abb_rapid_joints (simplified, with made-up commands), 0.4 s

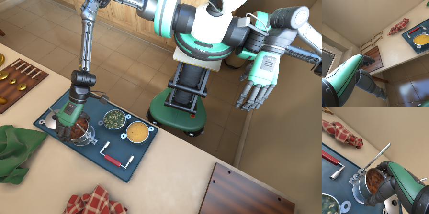R joints -33 134 19 90 75 -25 65, 659 -389 81, 16 -4 -99, 97 -19 17, 96, tips 15 -11 123, 21 103 124, 4 103 126, -14 100 122, -28 95 107. L joints 122 58 -68 127 88 -102 68, 416 152 298, 0 0 -100, -100 0 0, 96, tips 15 12 123, 21 -106 124, 4 -106 125, -13 -107 122, -28 -104 102. Torso joints 185. Base. Camera 794 -42 710, -48 -8 -87, -30 95 7
T_ROB_R: MoveAbsJ [-33.4,133.7,18.8,89.5,75.2,-24.7,64.7], v10, fine, tool0;
T_ROB_R: g_MoveTo 96.0;
T_ROB_R: Set_thumb [14.5,-10.7,122.6];
T_ROB_R: Set_index [21.4,102.7,124.1];
T_ROB_R: Set_middle [3.9,103.3,125.6];
T_ROB_R: Set_ring [-13.5,100.3,121.9];
T_ROB_R: Set_little [-28.2,94.8,107.2];
T_ROB_L: MoveAbsJ [121.9,57.6,-67.6,127.1,87.9,-101.8,67.6], v10, fine, tool0;
T_ROB_L: g_MoveTo 96.0;
T_ROB_L: Set_thumb [15.1,12.0,123.1];
T_ROB_L: Set_index [21.1,-105.7,124.2];
T_ROB_L: Set_middle [4.0,-106.2,125.3];
T_ROB_L: Set_ring [-12.5,-106.9,121.6];
T_ROB_L: Set_little [-28.1,-104.4,102.2];
Set_torso [185.0];
Set_base [0.0,0.0,0.0];

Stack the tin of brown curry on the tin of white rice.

T_ROB_R: MoveAbsJ [-31.7,131.6,21.4,89.7,78.5,-28.1,59.2], v60, fine, tool0;
T_ROB_R: g_MoveTo 95.8;
T_ROB_R: Set_thumb [13.7,-24.2,115.7];
T_ROB_R: Set_index [21.4,118.3,116.8];
T_ROB_R: Set_middle [3.9,115.6,119.8];
T_ROB_R: Set_ring [-12.6,116.1,116.1];
T_ROB_R: Set_little [-27.8,107.4,100.3];
T_ROB_L: MoveAbsJ [121.8,57.6,-67.7,127.2,87.8,-101.7,67.7], v10, fine, tool0;
Set_torso [185.9];
